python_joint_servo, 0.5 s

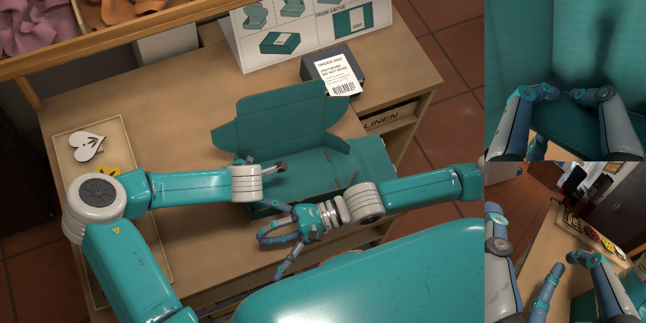R joints 38 33 -71 119 44 -19 99, 293 87 77, 8 97 -24, 99 -12 -13, 126, tips 0 -90 114, 10 0 123, 0 88 115, -10 0 123. L joints 84 36 -98 110 -132 64 -29, 464 81 19, 46 -9 -88, -65 -72 -27, 11, tips 0 16 120, 18 0 120, 0 -9 119, -10 0 120. Torso joints 466. Base. Camera -56 225 1168, 43 -13 -89, -33 -94 -2
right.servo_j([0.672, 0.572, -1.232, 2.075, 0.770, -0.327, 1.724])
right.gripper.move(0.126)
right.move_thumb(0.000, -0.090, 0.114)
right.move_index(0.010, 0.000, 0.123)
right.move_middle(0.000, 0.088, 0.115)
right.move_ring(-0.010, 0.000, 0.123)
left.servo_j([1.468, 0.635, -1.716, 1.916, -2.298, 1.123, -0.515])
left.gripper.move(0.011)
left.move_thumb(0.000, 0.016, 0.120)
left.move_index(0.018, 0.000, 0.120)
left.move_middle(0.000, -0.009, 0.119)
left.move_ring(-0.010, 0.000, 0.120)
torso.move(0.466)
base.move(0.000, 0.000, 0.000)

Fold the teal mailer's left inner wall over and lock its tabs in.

right.servo_j([0.679, 0.571, -1.216, 2.092, 0.781, -0.339, 1.741])
right.move_thumb(0.000, -0.091, 0.113)
left.servo_j([1.462, 0.631, -1.718, 1.911, -2.301, 1.119, -0.513])
left.gripper.move(0.000)
left.move_thumb(0.000, 0.010, 0.117)
left.move_index(0.008, 0.002, 0.115)
left.move_middle(0.001, -0.002, 0.116)
left.move_ring(-0.001, 0.002, 0.115)
